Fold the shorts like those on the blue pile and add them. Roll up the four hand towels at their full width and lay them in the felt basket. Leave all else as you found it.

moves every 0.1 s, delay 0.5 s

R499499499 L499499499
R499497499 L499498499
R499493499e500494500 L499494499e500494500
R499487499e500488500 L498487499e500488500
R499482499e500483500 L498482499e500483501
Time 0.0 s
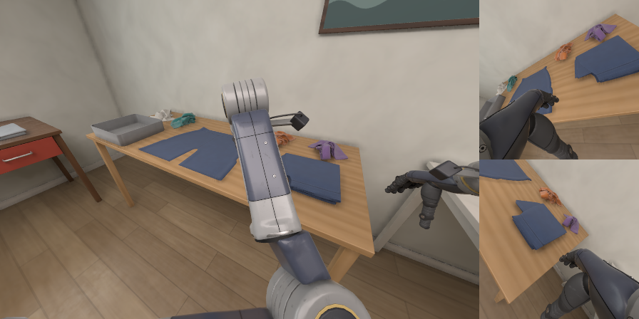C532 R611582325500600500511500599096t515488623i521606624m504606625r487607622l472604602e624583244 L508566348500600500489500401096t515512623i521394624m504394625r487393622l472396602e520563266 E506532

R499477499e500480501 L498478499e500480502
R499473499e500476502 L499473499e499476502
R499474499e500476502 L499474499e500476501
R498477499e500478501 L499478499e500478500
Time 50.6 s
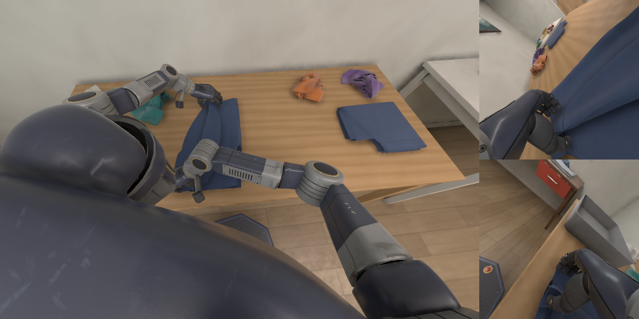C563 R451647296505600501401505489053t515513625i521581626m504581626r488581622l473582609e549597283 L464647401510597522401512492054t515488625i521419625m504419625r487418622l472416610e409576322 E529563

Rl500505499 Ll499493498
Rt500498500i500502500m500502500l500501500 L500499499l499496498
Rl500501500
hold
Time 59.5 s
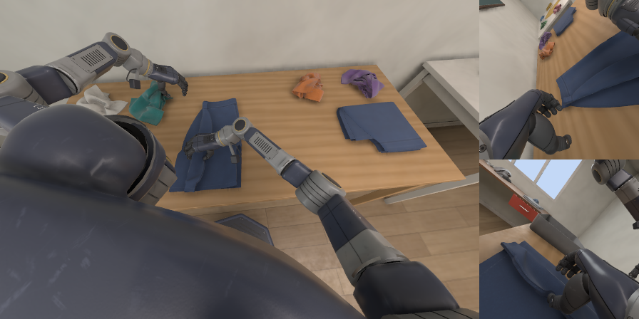C563 R456645328457590495410457490048t514515624i521578625m504578625r487579622l472581610e551602279 L431622393495599516404500472050t515485624i521421625m504421625r487420622l472418609e393553307 E529563

R488498497
R488498497
R488498497
R488498498
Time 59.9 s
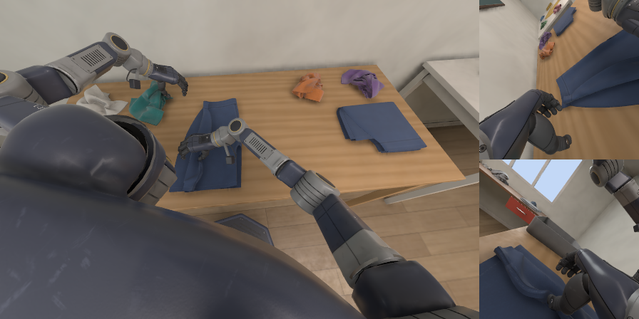C563 R450644328454589495412453491050t514514624i521579625m504579625r487579622l472582609e547602279 L431622393495599516404500472050t515485624i521421625m504421625r487420622l472418609e393553307 E529563

R489498497
R493499497
hold
hold
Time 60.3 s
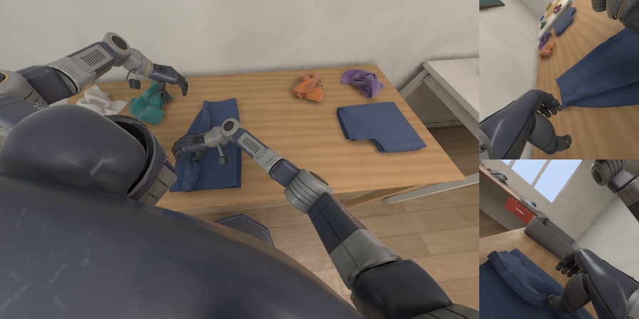C563 R445644327453588495412453490050t514514624i521579625m504579625r487579622l472582609e543601279 L431622393495599516404500472050t515485624i521421625m504421625r487420622l472418609e393553307 E529563

hold
hold
hold
hold
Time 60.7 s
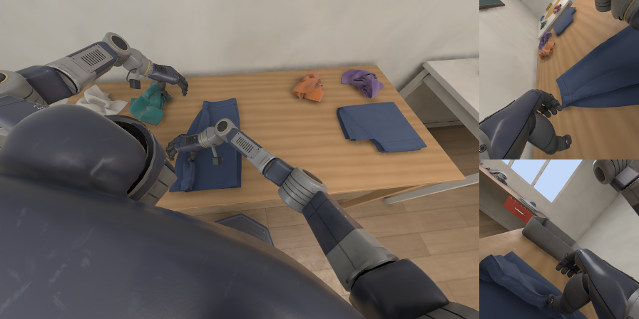C563 R440644326454588495412453490050t514514624i521579625m504579625r487579622l472582609e539600280 L431622393495599516404500472050t515485624i521421625m504421625r487420622l472418609e393553307 E529563

hold
R496499497500500501500
R491500496500500503500
R488500495500500503500
R488501495500500503500
R488500495500500503500
R489500495500500503500
R488499495500500503500
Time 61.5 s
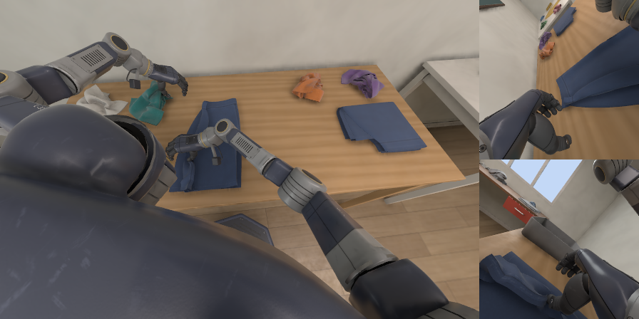C563 R439644326453588495412453491050t514514624i521579625m504579625r487579622l472582609e538600280 L431622393495599516404500472050t515485624i521421625m504421625r487420622l472418609e393553307 E529563

R487500495500500503500
R487500495
R487500495500500502500
R486500495500500503500
